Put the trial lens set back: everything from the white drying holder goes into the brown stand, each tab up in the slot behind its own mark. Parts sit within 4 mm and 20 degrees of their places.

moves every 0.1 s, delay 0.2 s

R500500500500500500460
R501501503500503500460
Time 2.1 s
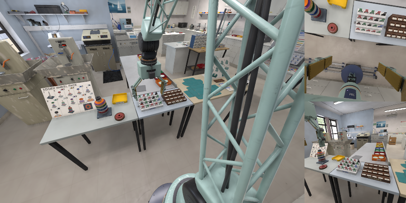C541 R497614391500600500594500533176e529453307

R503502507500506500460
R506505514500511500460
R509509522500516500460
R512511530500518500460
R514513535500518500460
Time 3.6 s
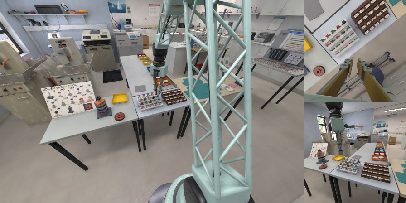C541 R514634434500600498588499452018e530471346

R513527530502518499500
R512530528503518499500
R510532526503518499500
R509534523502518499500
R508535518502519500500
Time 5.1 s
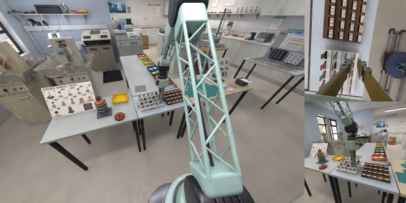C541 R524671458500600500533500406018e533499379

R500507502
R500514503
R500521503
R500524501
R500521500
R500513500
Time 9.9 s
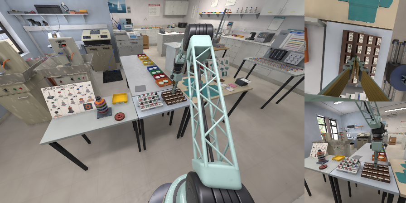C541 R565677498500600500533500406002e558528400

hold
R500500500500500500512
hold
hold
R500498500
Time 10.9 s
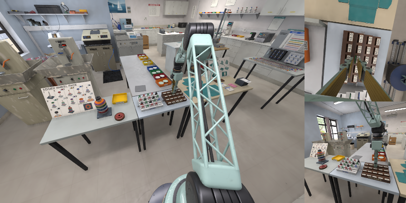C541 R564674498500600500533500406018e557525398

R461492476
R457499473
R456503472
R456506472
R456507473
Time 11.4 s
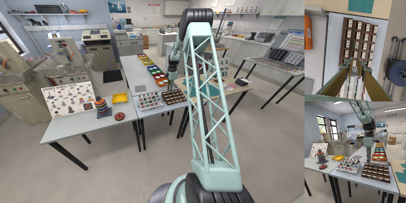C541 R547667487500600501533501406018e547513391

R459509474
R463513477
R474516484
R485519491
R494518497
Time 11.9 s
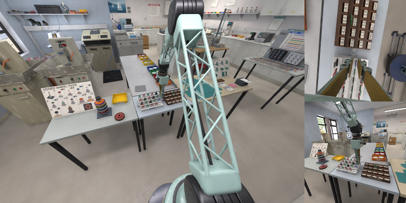C541 R526671474501600501533501406018e533507386

R499513499
R501506500
hold
hold
R500500500
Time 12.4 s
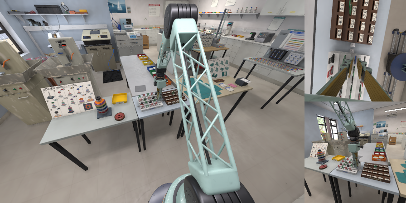C541 R520680470500600500533500406018e531511388

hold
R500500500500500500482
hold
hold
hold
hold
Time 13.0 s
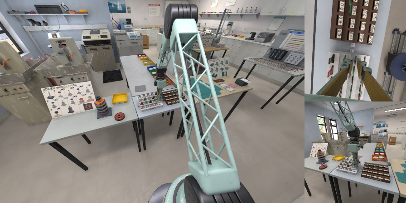C541 R520680470500600500533500406013e531511388

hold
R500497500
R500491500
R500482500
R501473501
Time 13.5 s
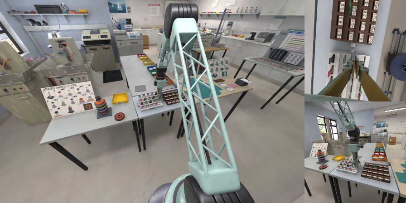C541 R520679470500600500533500406003e531511388

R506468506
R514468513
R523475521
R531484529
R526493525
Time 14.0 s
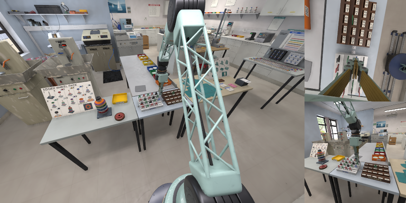C541 R525664474500600501533501406000e533504383

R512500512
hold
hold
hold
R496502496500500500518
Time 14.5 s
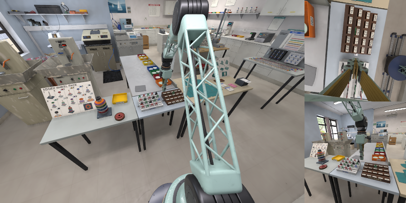C541 R533661482500600499533500406000e539507387

R491504491
R483510484
R477516479
R477524478
R481529481
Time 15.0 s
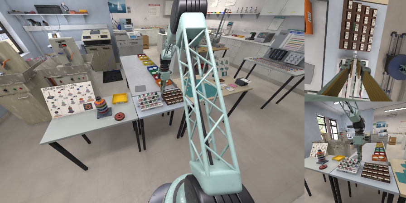C541 R527664477500600500533500406017e537506385

R488529489500500500500
R494524496
R499517499
R501511500
R501506500
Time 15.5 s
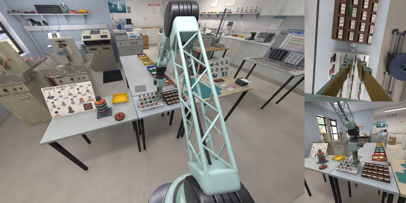C541 R520678470501600500533500406018e531509387

hold
hold
hold
R500500500500500500482
hold
hold
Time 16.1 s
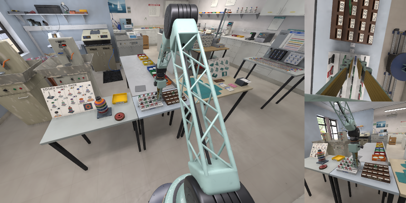C541 R520680470500600500533500406018e531511388

hold
hold
hold
R500496500
R500491500
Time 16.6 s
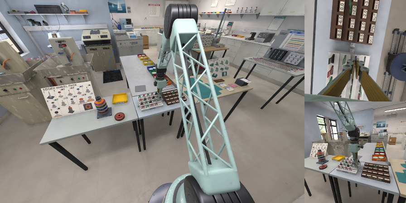C541 R520680470500600500533500406002e531511388

R500482500
R501473501
R506468506
R514468514
R523476522
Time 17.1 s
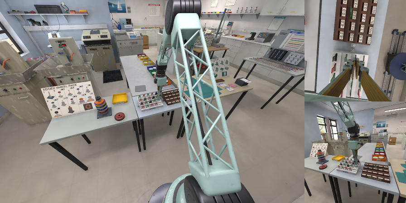C541 R521671471500600501533501406002e531507385

R531484529
R536493534
R537500535
R537503536
R537504535
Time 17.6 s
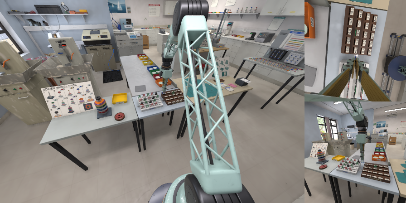C541 R536660485499600499533499406002e540508387

R537505535
R536507534
R531510529
R525512523
R516512515
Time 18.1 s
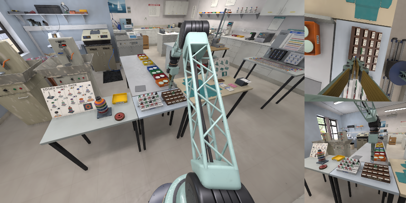C541 R555662503499600498533499406002e551524398

R507511507
R502509501
hold
R500501500
hold
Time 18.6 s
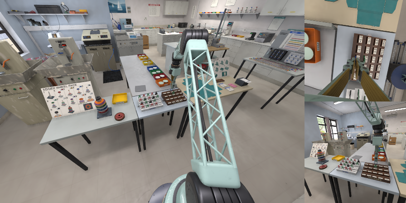C541 R561667509500600500533500406002e555533402

hold
R500504500
R500509500
R500513500
R500512500
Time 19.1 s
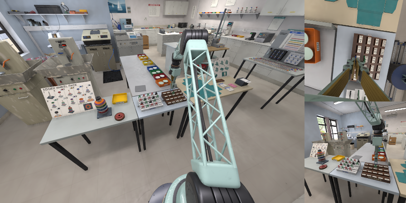C541 R561669509500600500533500406002e555533403

R500510500
R500508500
R500505500
hold
hold
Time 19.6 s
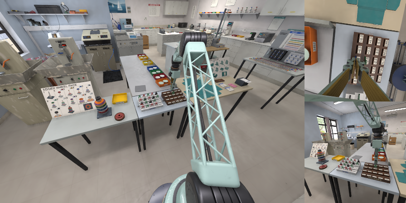C541 R561674509500600500533500406002e555536404

R500500500500500500512
hold
hold
R500498500
R500492500
R499486499
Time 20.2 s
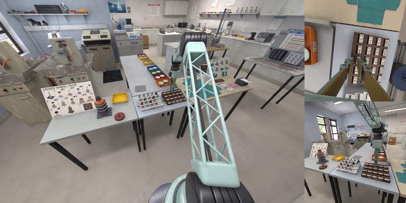C541 R561674509500600500533500406018e555536404

R491480494
R481479488
R469483481
R460492476
R456500473
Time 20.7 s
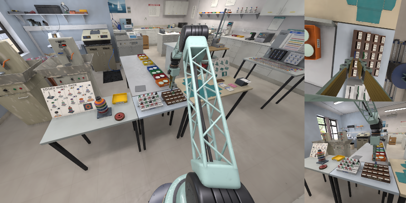C541 R555665505500600501533501406018e553529401

R456502472
R456505473
R456506473
R458510474
R463512476
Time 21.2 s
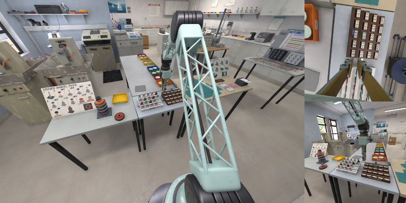C541 R531666490501600501533501406018e539516393

R474517484
R485520491
R495518496
R499512498
R500506500
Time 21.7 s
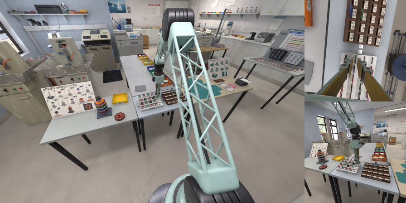C541 R517675481501600500533500406018e529514390

hold
hold
hold
R500500500500500500482
hold
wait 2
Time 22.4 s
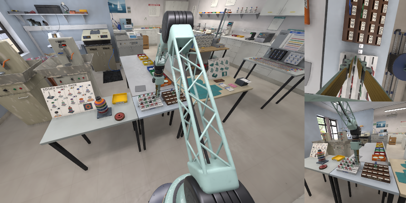C541 R516677481500600500533500406018e529516392

hold
hold
R500496500
R500490500
R501481500
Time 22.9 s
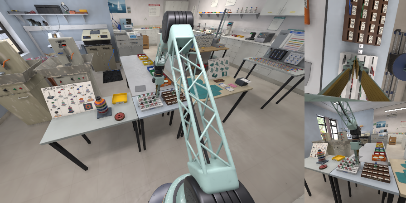C541 R516677481500600500533500406002e529516392

R502473501
R508467504
R517464510
R528468515
R538478520
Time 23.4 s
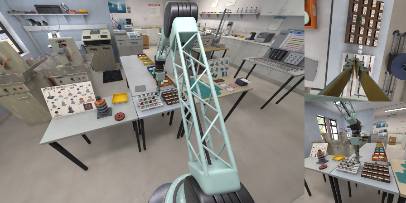C541 R519663482500600501533501406002e530510387

R543488523
R545494524
R546499524
R546502525
R546505525
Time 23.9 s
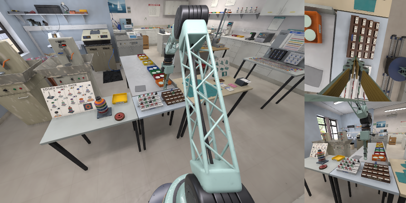C541 R540654493499600499533499406002e542512390

R546507524
R545508524
R545509524
R544512524
R542515523
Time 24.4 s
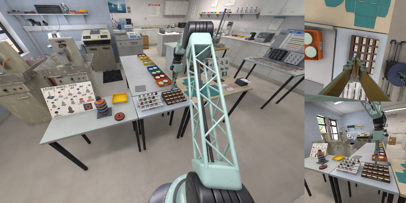C541 R565656507499600499533499406002e556525398

R536518519
R527521514
R516519509
R506515504
R501508501
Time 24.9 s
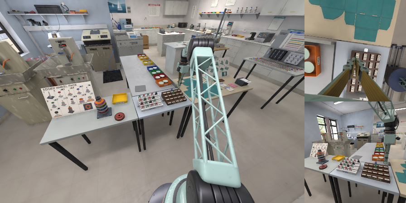C541 R583663516499600499533499406002e568543406

hold
hold
hold
hold
R499505500
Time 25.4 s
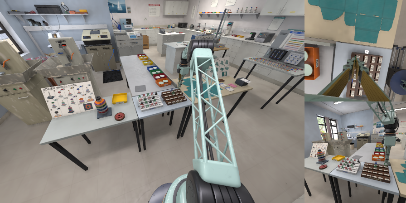C541 R584667517500600500533500406002e569544407

R499509500
R500512500
R500512500
R500511500
R500508500
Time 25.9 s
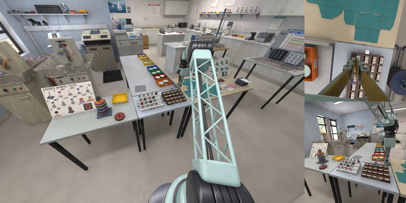C541 R584671517500600500533500406002e568546407

R500503500
hold
hold
R500501500500500500512
R500500500
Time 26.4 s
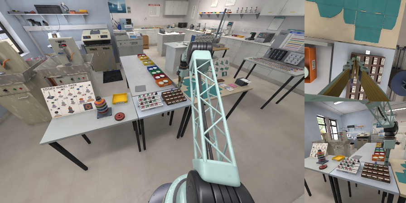C541 R584674517500600500533500406002e569547408

hold
R500497501
R500492500
R498486499
R489481496
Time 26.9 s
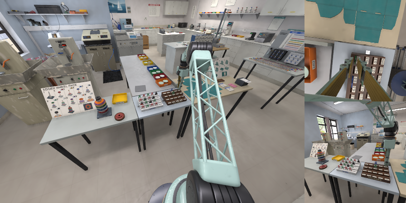C541 R584673517500600500533500406018e569547408

R477480492
R464483487
R456488485
R451494483
R451498483
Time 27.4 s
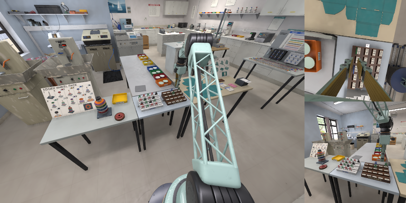C541 R572664513500600501533501406018e563537404

R451499483
R451501483
R451501483
R451501483
R451502483
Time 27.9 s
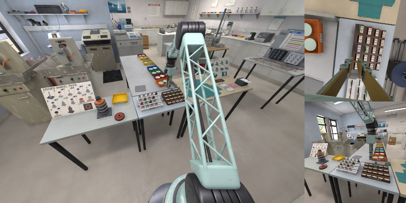C541 R545664503501600501533500406018e547525399

R452503483
R454506484
R459508485
R471514490
R484519494
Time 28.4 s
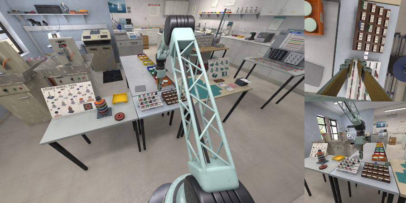C541 R519666494501600501533500406018e532519394

R494518498
R498512500
R500506500
hold
hold
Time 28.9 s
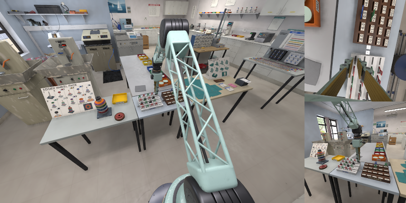C541 R513674492501600500533500406018e527522395

hold
R500500500500500501482
hold
R500500500500500500500
hold
hold
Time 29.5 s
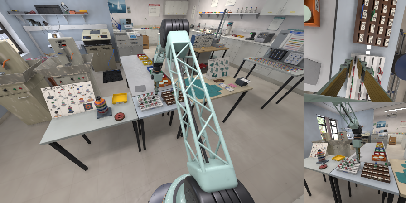C541 R513674492500600500533500406014e527522396

hold
R500497500
R500491500
R500482499
R501473499
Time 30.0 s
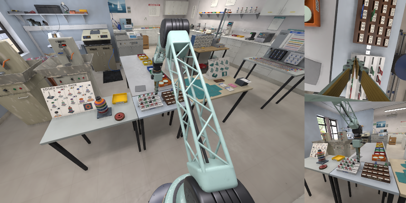C541 R513673492500600500533500406002e527522395

R507468498
R517468496
R530476493
R541486489
R547498488
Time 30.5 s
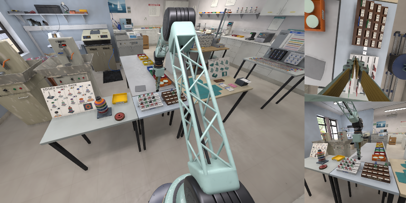C541 R518658490500600501533501406002e530513390

R548504488
R548509488
R547511487
R547514487
R546516488
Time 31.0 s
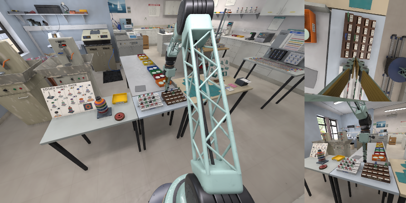C541 R541658485499600500533501406002e544507387

R544519488
R541521489
R534522491
R523522494
R513519496
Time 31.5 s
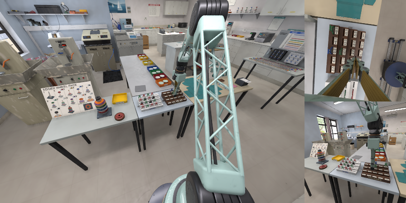C541 R567669477499600500533500406002e558508387

R505514499
R501507500
R500503500
hold
hold
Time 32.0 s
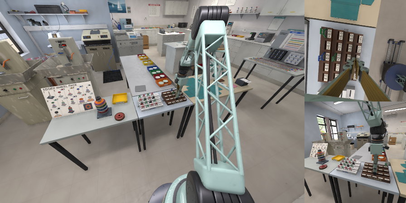C541 R572676476500600500533500406002e563512390

hold
R500503500
R500508500
R500512500
R500513500
R500510500
